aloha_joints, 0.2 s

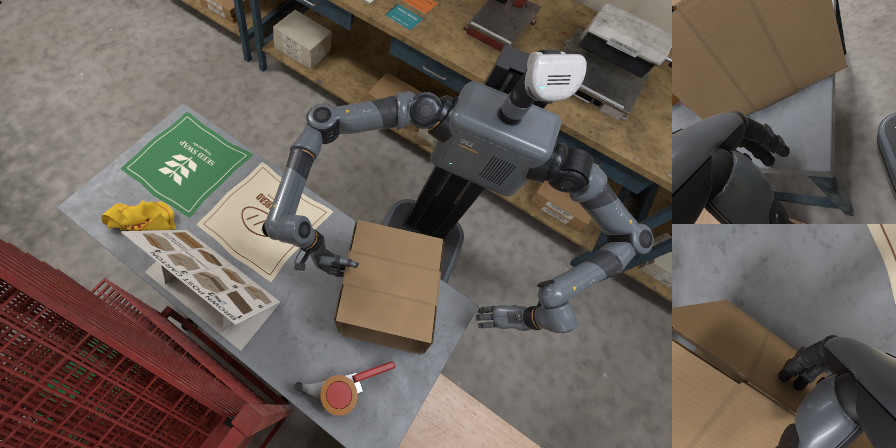R joints 51 71 -52 73 -59 88 -93, 553 -220 216, -22 93 -29, 3 -29 -96, 79, tips 17 0 124, 28 94 125, 6 97 125, -17 95 121. L joints 3 66 -13 124 85 -74 -28, 425 262 78, -19 8 -98, -41 90 15, 77, tips 17 -2 124, 28 -95 125, 6 -97 125, -17 -96 121. Torso joints 662. Base. Camera 921 -151 1299, -40 -13 -91, -45 89 7
[0.045, 1.157, -0.224, 2.162, 1.480, -1.285, -0.485, 0.81, 0.017, -0.002, 0.124, 0.028, -0.095, 0.125, 0.006, -0.097, 0.125, -0.017, -0.096, 0.121, 0.887, 1.236, -0.916, 1.280, -1.032, 1.533, -1.628, 0.82, 0.017, 0.000, 0.124, 0.028, 0.094, 0.125, 0.006, 0.097, 0.125, -0.017, 0.095, 0.121, 0.662, 0.000, 0.000, 0.000]

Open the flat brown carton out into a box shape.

[0.056, 1.141, -0.214, 2.142, 1.503, -1.291, -0.350, 0.83, 0.017, 0.001, 0.124, 0.028, -0.095, 0.124, 0.006, -0.095, 0.125, -0.017, -0.095, 0.121, 0.883, 1.220, -0.923, 1.251, -1.023, 1.548, -1.640, 0.82, 0.017, -0.001, 0.124, 0.028, 0.094, 0.125, 0.006, 0.095, 0.125, -0.017, 0.095, 0.121, 0.662, 0.000, 0.000, 0.000]
